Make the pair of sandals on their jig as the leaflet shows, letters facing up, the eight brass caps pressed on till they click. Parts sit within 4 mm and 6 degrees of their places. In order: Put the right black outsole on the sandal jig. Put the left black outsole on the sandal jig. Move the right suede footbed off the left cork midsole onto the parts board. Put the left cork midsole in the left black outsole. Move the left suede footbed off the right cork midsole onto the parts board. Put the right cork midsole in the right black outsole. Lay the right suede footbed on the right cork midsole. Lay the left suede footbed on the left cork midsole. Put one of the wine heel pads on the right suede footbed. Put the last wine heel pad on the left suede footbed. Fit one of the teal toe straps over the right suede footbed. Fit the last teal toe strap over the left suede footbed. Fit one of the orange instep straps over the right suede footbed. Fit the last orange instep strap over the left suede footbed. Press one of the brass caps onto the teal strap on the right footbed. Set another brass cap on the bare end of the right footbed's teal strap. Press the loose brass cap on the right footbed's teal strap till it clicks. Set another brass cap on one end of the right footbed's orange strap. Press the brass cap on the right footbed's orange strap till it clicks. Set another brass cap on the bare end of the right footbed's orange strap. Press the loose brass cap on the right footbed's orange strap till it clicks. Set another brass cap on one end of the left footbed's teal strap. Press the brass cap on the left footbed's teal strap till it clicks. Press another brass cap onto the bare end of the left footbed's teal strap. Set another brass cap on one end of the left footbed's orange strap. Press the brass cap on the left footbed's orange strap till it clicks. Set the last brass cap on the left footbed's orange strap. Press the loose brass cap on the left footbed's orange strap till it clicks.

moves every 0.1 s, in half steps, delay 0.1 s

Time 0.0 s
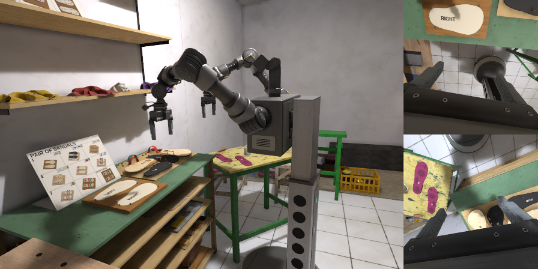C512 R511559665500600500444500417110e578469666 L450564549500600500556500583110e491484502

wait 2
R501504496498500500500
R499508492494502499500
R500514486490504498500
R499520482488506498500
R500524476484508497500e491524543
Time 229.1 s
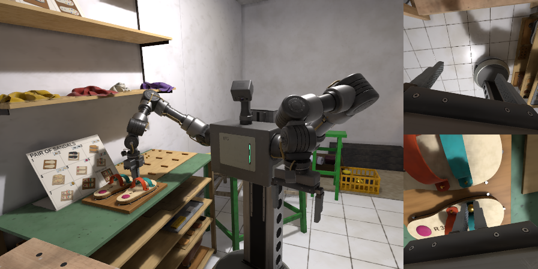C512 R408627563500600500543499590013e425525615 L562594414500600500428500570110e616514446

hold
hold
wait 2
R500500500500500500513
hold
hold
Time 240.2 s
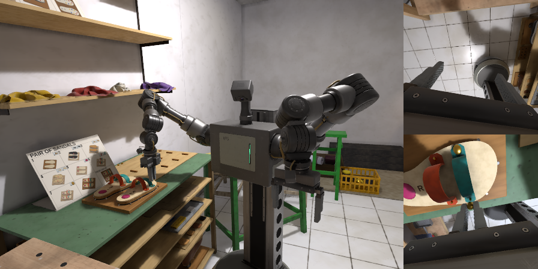C512 R432620552500600500543500590013e425524608 L562594414500600500428500570110e616514446

R500502500
R500508500
R500516500
R500520502
R500522502
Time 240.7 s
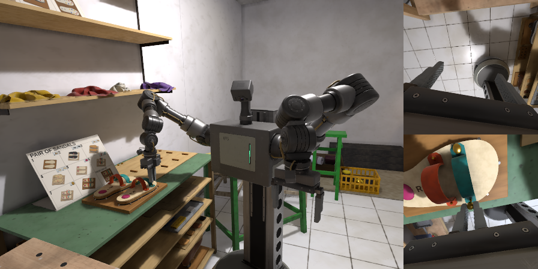C512 R432623552500600500543500590013e424525607 L562594414500600500428500570110e616514446

R500520500
R500516500
R500514500
R500514500
R500510500
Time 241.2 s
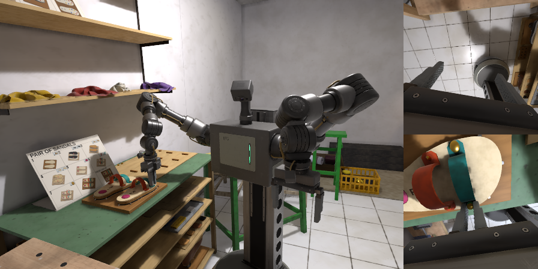C512 R432627552500600500543500590013e423527606 L562594414500600500428500570110e616514446

hold
hold
hold
R500500500500500500513
hold
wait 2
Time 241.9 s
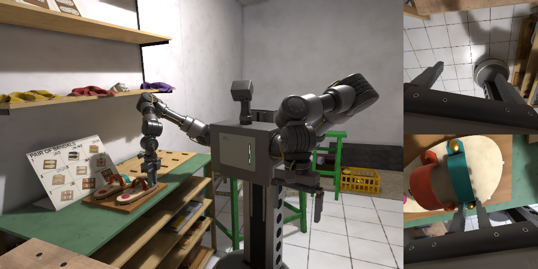C512 R432627552500600500543500590026e423527606 L562594414500600500428500570110e616514446

R500498500
R500488500
R500480500
R500480498
R502488500
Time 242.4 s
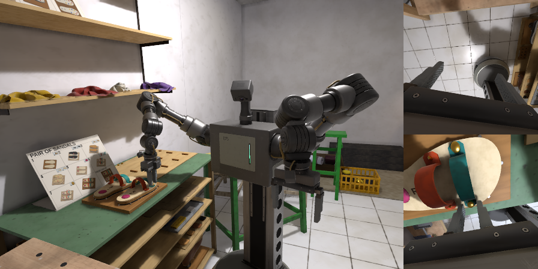C512 R432625552500600500543500590026e424525607 L562594414500600500428500570110e616514446

hold
R500498500
hold
R500500500500498500474
hold
hold
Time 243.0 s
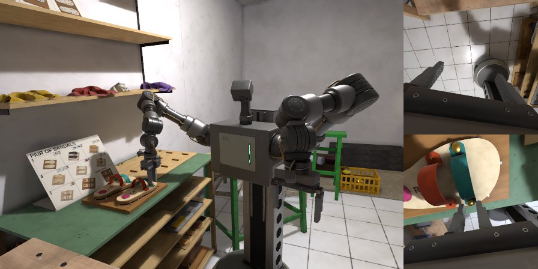C512 R432624552500600500542500591009e424525607 L562594414500600500428500570110e616514446

hold
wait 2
R500504500
R500510500
R500512500
hold
